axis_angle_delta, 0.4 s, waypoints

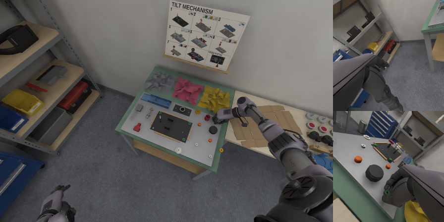R 351 -560 793, 5 5 -100, 71 70 7, 13, tips 15 32 125, 22 60 126, 5 60 126, -11 40 66, -27 37 59. L 456 339 889, 0 0 -100, -100 0 0, 96, tips 15 12 123, 26 -105 124, 5 -106 125, -16 -106 122, -40 -102 103. Base. Head -36 60. Camera 214 -39 1668, 41 -29 -87, -58 -81 0

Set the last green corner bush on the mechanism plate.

right position: 0.1 0.1 0.8; gripper: 0.0; thumb: 0.1 1.1 -0.4; index: 0.0 -0.5 -0.2; middle: 0.0 -0.4 -0.2; ring: 0.0 0.0 -0.3; little: 0.0 0.0 -0.2
base: 0.0 0.0 0.0
head: 0.1 0.0
